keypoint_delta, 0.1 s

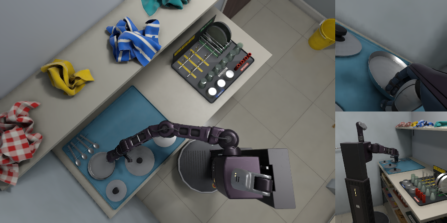R -332 1272 -38, -11 98 -18, -91 -17 -37, 18, tips 12 24 104, 17 54 106, 3 55 106, -11 55 102, -23 57 92. Base. Camera 1290, 0 98 21, 100 0 0

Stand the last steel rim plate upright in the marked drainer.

R500502500492498496508501503t500504500i500494499m500494499r500496500l500495500 B500500500
